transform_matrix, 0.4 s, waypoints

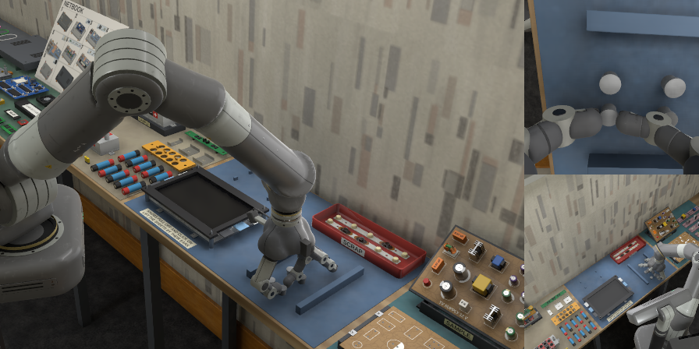R 558 -77 14, 2 1 -100, 88 47 2, 11, tips 0 -21 158, 30 118 163, 0 14 159, -30 120 161. Base. Camera 222 -1080 899, 23 83 -50, 97 -25 3
matrix: -0.472 0.881 0.021 0.558 0.881 0.472 0.013 -0.077 0.001 0.025 -1.000 0.014; gripper: 0.011; thumb: 0.000 -0.021 0.158; index: 0.030 0.118 0.163; middle: 0.000 0.014 0.159; ring: -0.030 0.120 0.161
base: 0.000 0.000 0.000

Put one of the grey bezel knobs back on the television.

matrix: -0.472 0.881 0.021 0.555 0.881 0.472 0.013 -0.071 0.002 0.025 -1.000 0.050; gripper: 0.000; thumb: 0.000 -0.016 0.156; index: 0.030 0.115 0.165; middle: 0.000 0.007 0.157; ring: -0.030 0.110 0.168
